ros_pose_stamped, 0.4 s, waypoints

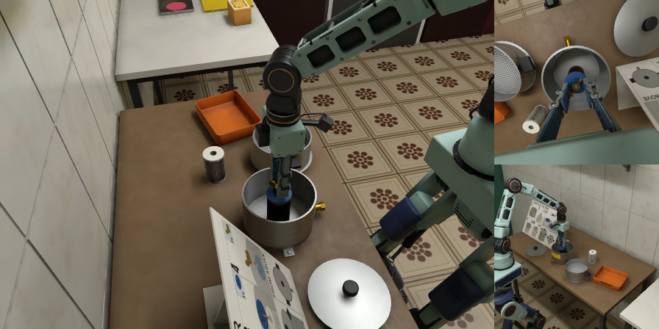R 482 -101 140, 1 0 -100, 6 100 0, 31. Camera 701 436 761, -19 -69 -70, -96 29 -3
pose: {position: {x: 0.4818, y: -0.1014, z: 0.1398}, orientation: {x: 0.031, y: 1.000, z: 0.001, w: 0.003}}
gripper: {position: 0.0305}

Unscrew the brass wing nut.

pose: {position: {x: 0.4815, y: -0.1017, z: 0.1395}, orientation: {x: 0.144, y: 0.990, z: 0.000, w: 0.003}}
gripper: {position: 0.0066}
